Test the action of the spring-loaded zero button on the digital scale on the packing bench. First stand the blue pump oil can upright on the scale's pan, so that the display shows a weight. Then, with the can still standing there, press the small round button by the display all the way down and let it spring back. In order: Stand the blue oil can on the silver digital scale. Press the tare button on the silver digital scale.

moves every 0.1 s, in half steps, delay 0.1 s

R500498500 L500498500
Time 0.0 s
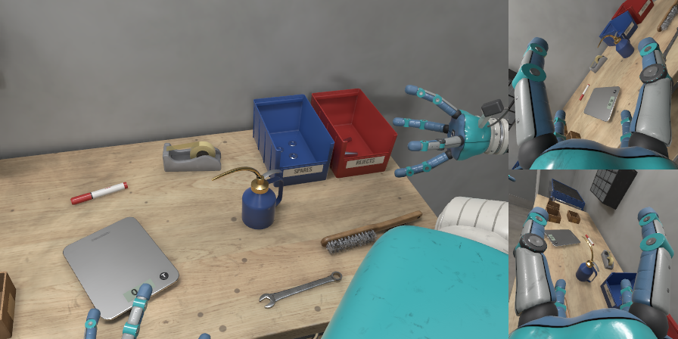C540 R567608408401507513514532594126t500427623i572500623m500572623r428500623e622664360 L471631330519506598598505480126t500573623i573500623m500427623r427500623e483680233

Ri502500499r498500499
Ri509500496r491500496
Ri512500494r488500494
Ri520500487r480500487
hold
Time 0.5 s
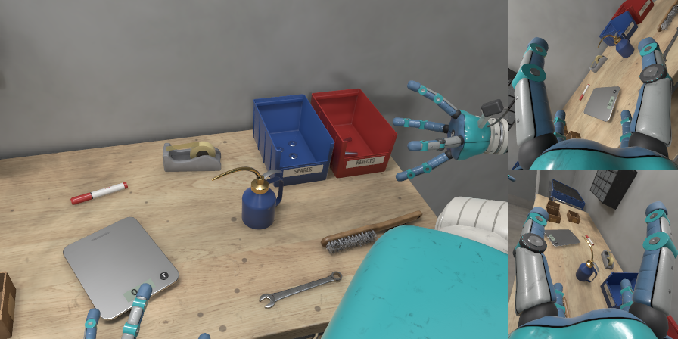C540 R567608408401507513514532594126t500427623i582500619m500572623r418500619e622664360 L471631330519506598598505480126t500573623i573500623m500427623r427500623e483680233

Ri511500492r489500492
Ri505500496r495500496
hold
Rt500501500m500499500
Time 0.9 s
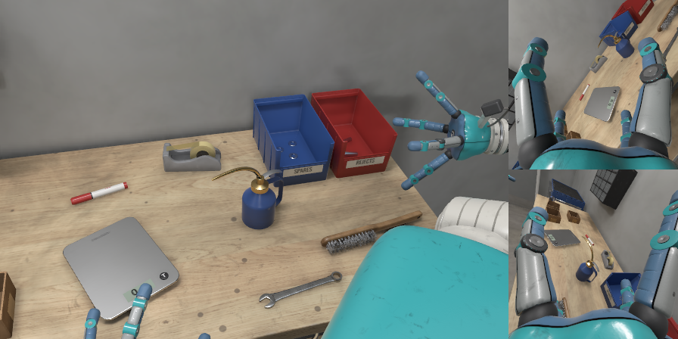C540 R567608408401507512514532594126t500427623i596500609m500572623r404500609e622664360 L471631330519506598598505480126t500573623i573500623m500427623r427500623e483680233

R487504507501500494500t500509500i501500499m500491500r499500499
R468512517502498484500t500512500m500488500
R451518527505496472500t500511500m500489500
R442524534506496464500t500508499m500490499
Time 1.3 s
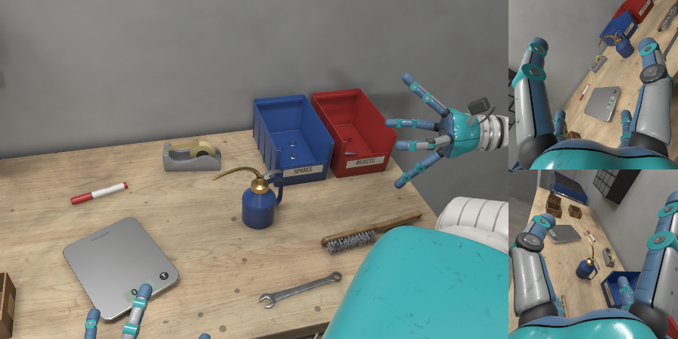C540 R563610410402515512516529594111t500438624i594500611m500562624r406500611e623663363 L471631330519506598598505480126t500573623i573500623m500427623r427500623e483680233

R440524534504496462500t500506500m500490500
R442522532504496462500t500505500m500489500
R442522532506496462500t500506500m500489500
R444522532506496462500t500507500m500496500
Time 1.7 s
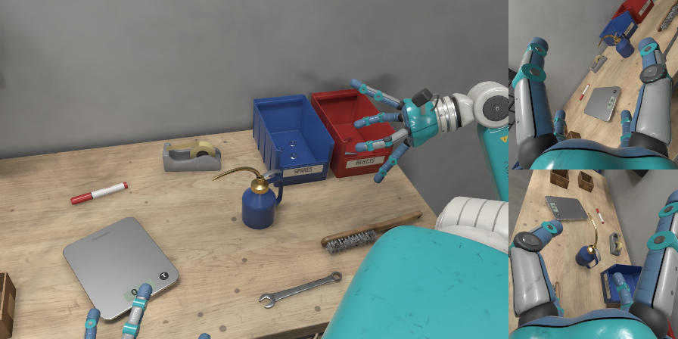C540 R550617417409541509519521596091t500446623i594500610m500550623r406500610e626653377 L471631330519506598598505480126t500573623i573500623m500427623r427500623e483680233

R444520530506496462500t500508500m500496500
R445520528506496462500t500499500m500498500
R444520530506496462500t500504500i501500499m500486498r499500499
R444520530506494462500t500501500i502500498m500499500r498500498
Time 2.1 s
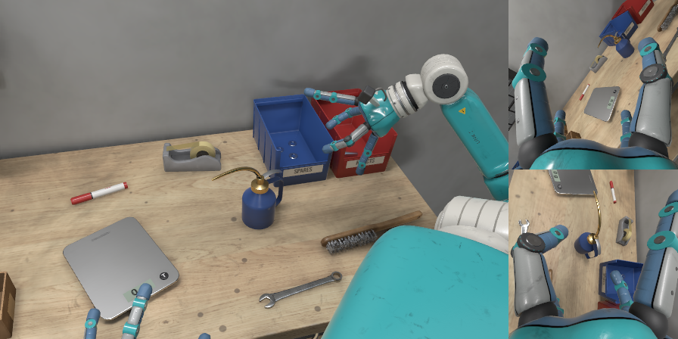C540 R538622424424565509520510597080t500451623i594500610m500545623r406500610e626639393 L471631330519506598598505480126t500573623i573500623m500427623r427500623e483680233

R442522530506494462500t500504500
R440522530506496462500i503500497r497500497
R440522530506496464500t500502500
R438522529506496466500e446376550
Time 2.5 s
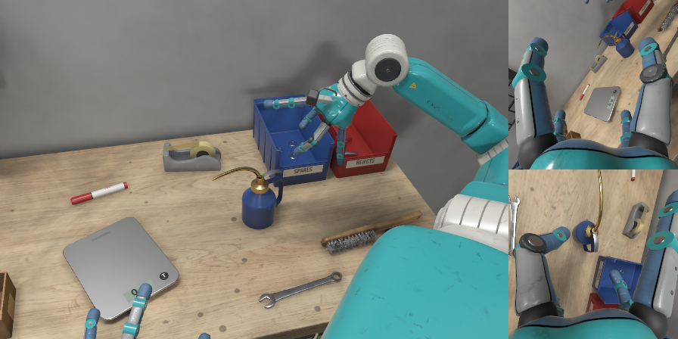C540 R526628431445583510518501598075t500455623i594500610m500544623r406500610e619620408 L471631330519506598598505480126t500573623i573500623m500427623r427500623e483680233

R443522528505496472500i503500497r498500498e446362534
R457516523504498482500e452392519
R468512521501500490500e458454515
R474508515500500496500
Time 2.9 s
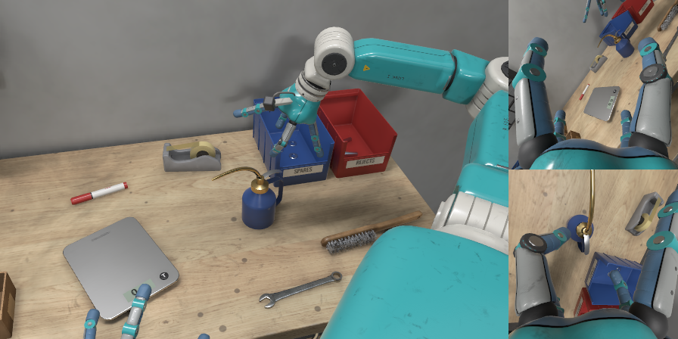C540 R515633437462592512516494599075t500455623i594500610m500544623r406500611e608593416 L471631330519506598598505480126t500573623i573500623m500427623r427500623e483680233

R485506506500498498500r498500498
hold
hold
Rr498500498
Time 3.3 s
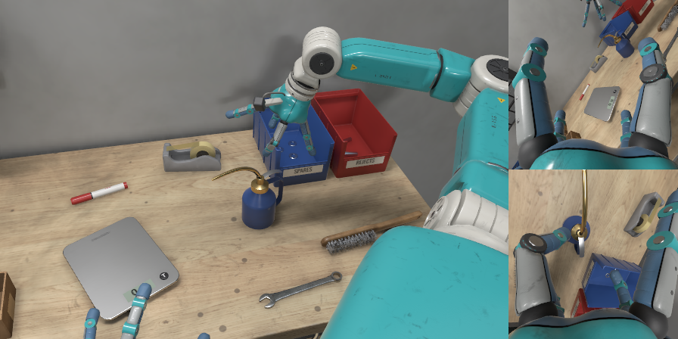C540 R513635438463592511515494599075t500455623i594500610m500544623r407500612e603594419 L471631330519506598598505480126t500573623i573500623m500427623r427500623e483680233

hold
hold
R500496498r496500496
hold
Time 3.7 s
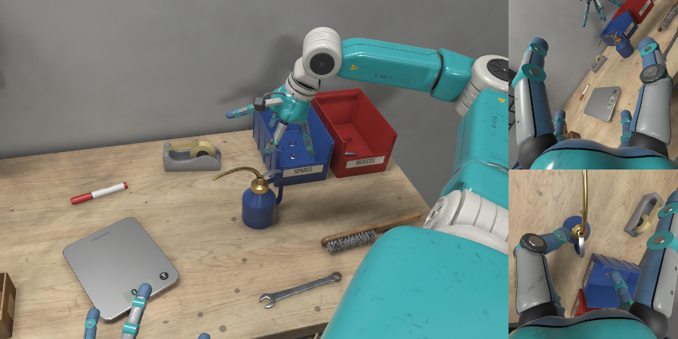C540 R513635438463592511515494599075t500455623i594500610m500544623r408500612e603594419 L471631330520506598598505480126t500573623i573500623m500427623r427500623e483680233

R500496498
hold
hold
R498520498500502500500t500503500i502500498m500497500
